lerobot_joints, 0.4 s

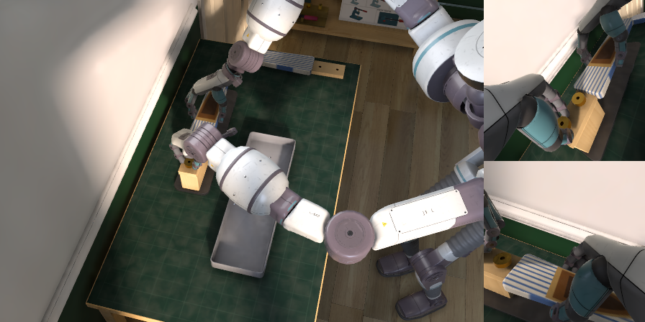R joints -10 134 4 108 46 -20 123, 761 -438 118, 15 27 -95, 87 -49 -1, 68, tips 21 12 153, 30 101 155, 6 100 155. L joints 109 3 -76 62 79 -60 -9, 854 -257 139, 0 1 -100, -43 90 1, 24, tips 22 -38 153, 30 -81 155, 6 -84 154. Torso joints 404. Base. Camera 943 724 1503, -14 -56 -82, -96 27 -2
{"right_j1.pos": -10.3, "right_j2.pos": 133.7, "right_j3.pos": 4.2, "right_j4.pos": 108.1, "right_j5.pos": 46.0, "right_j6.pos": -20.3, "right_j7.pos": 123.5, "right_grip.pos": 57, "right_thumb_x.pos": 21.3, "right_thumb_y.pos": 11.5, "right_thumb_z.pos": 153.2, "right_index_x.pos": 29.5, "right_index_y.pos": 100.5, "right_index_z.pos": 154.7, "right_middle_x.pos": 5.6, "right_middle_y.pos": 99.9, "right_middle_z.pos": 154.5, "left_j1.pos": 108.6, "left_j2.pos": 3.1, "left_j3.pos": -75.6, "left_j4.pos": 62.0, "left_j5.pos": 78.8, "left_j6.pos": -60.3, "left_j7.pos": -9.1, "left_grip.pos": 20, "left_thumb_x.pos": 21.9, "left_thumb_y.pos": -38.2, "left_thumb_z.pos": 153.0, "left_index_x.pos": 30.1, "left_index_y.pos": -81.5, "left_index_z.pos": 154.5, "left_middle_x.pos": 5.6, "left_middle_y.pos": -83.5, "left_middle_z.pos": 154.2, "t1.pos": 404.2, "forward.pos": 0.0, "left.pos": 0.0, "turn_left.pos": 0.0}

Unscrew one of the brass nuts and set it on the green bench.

{"right_j1.pos": -10.4, "right_j2.pos": 133.6, "right_j3.pos": 4.4, "right_j4.pos": 108.1, "right_j5.pos": 45.9, "right_j6.pos": -20.6, "right_j7.pos": 123.6, "right_grip.pos": 45, "right_thumb_x.pos": 24.4, "right_thumb_y.pos": 46.6, "right_thumb_z.pos": 148.3, "right_index_x.pos": 29.8, "right_index_y.pos": 78.2, "right_index_z.pos": 150.7, "right_middle_x.pos": 5.9, "right_middle_y.pos": 87.5, "right_middle_z.pos": 151.4, "left_j1.pos": 110.0, "left_j2.pos": 3.9, "left_j3.pos": -78.0, "left_j4.pos": 64.6, "left_j5.pos": 75.1, "left_j6.pos": -59.4, "left_j7.pos": 1.7, "left_grip.pos": 5, "left_thumb_x.pos": 23.2, "left_thumb_y.pos": -59.0, "left_thumb_z.pos": 146.5, "left_index_x.pos": 29.8, "left_index_y.pos": -66.4, "left_index_z.pos": 150.3, "left_middle_x.pos": 6.0, "left_middle_y.pos": -74.2, "left_middle_z.pos": 151.4, "t1.pos": 404.8, "forward.pos": 0.1, "left.pos": -0.1, "turn_left.pos": 0.0}
